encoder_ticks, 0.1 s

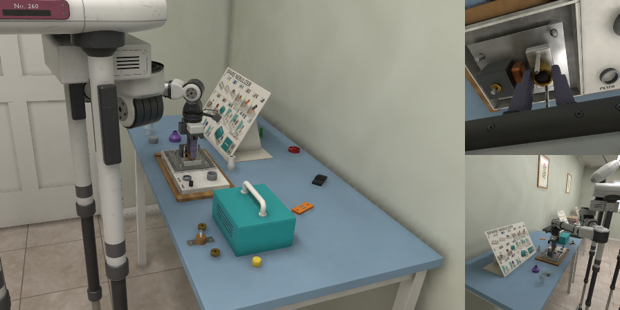R joints -106 86 94 143 96 91 153, 484 165 910, 0 0 -100, -18 -98 0, 26. Torso joints 677. Base. Camera -107 -986 1490, 50 76 -41, 85 -52 7
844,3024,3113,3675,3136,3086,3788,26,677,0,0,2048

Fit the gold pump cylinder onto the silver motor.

844,3024,3113,3675,3136,3085,3793,36,677,0,0,2048
